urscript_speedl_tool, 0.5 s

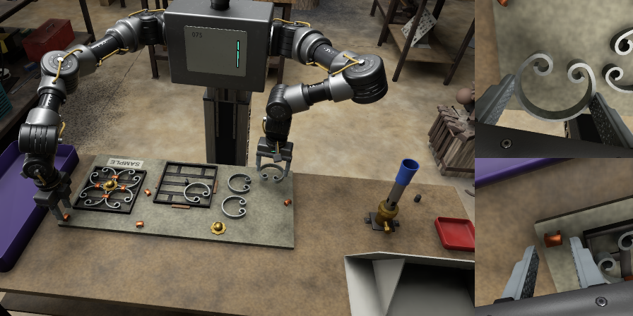R -518 877 686, 0 100 0, 14 0 99, 38. L 139 861 862, -1 100 0, -97 0 26, 86. Base. Camera 1798, 2 68 73, 100 -2 0

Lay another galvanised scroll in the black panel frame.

speedl(in_tool([0.000, 0.000, 0.000, 0.00, 0.00, 0.00]), a=5) # right
rq_move(168) # right
speedl(in_tool([0.114, 0.231, -0.018, 0.01, -0.01, 0.47]), a=5) # left
rq_move(81) # left
set_base([0.000, 0.000, 0.000])
